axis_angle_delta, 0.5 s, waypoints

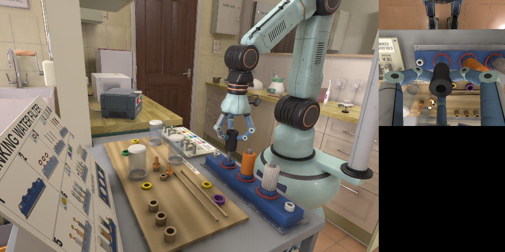R 264 -10 136, -3 -1 -100, 52 85 -2, 32, tips 0 -26 132, 20 11 132, -20 11 132. Base. Camera 719 475 382, -49 -82 -31, -87 50 6

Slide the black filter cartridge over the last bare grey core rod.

position: 0.0 0.0 -4.1; gripper: 1.7; thumb: 0.0 0.6 -0.3; index: -0.9 -0.4 -0.5; middle: 0.9 -0.5 -0.5
base: 0.0 0.0 0.0
